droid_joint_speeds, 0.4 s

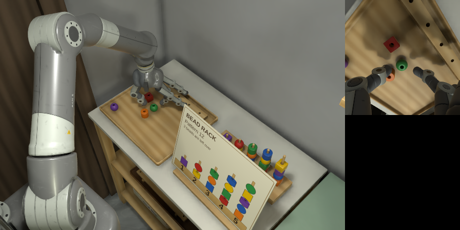R joints -43 47 -24 93 8 52 48, 605 248 60, 3 -4 -100, 62 -78 5, 48, tips 0 -37 176, 30 124 157, 0 35 178, -30 122 159. Torso joints 722. Base. Camera -20 -485 1116, 45 45 -77, 67 -74 -5

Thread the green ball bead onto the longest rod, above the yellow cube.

[0.03, 0.09, 0.04, -0.01, 0.06, -0.10, 0.01, 0.79, 0.000, 0.015, 0.000, 0.000, 0.000, 0.000, 0.000, -0.016, 0.000, 0.000, -0.004, 0.004, 0.000, 0.000, 0.000, 0.000]
